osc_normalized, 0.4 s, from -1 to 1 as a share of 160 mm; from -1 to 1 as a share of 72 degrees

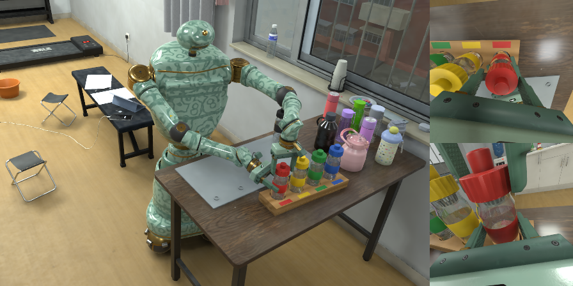R 651 224 842, 84 50 -21, 51 -86 -1, 61. L 648 223 921, 0 0 -100, -4 -100 0, 73. Base. Camera 1729 -513 1840, -78 31 -54, 34 94 6

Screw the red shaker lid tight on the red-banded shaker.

[0.000, 0.000, 0.000, 0.000, 0.000, 0.000, 0.07, 0.006, -0.001, 0.000, 0.003, 0.001, 0.662, -0.32, 0.000, 0.000, 0.000]
